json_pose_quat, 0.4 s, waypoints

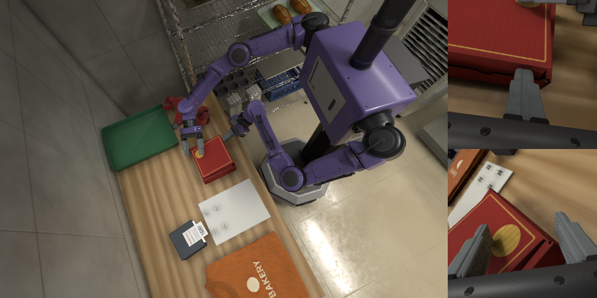R 652 -52 74, 14 88 -46, 81 -37 -45, 78. L 487 -70 87, 71 11 -70, 16 -99 0, 0. Base. Camera 555 399 1083, -4 -39 -92, -96 27 -7
{"right": {"position": [0.652, -0.052, 0.074], "rotation": [0.429, -0.775, -0.360, -0.292], "gripper": 0.078}, "left": {"position": [0.487, -0.070, 0.087], "rotation": [0.031, -0.918, -0.074, -0.389], "gripper": 0.000}, "base": [0.000, 0.000, 0.000]}

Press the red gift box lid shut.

{"right": {"position": [0.650, -0.054, 0.070], "rotation": [0.420, -0.770, -0.379, -0.296]}, "left": {"position": [0.511, -0.043, 0.119], "rotation": [0.035, -0.885, -0.071, -0.459]}}
